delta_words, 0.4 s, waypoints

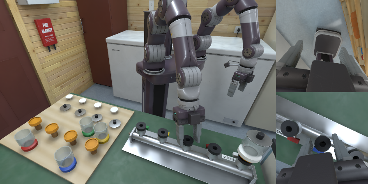R 172 426 341, 6 94 -33, -98 0 -19, 52. L 534 443 675, 0 100 0, -86 0 -51, 94. Base. Camera 537, -1 54 84, 100 2 0

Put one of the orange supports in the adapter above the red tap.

R left 3 up 16 tipaway 0 L right 0 B500500500
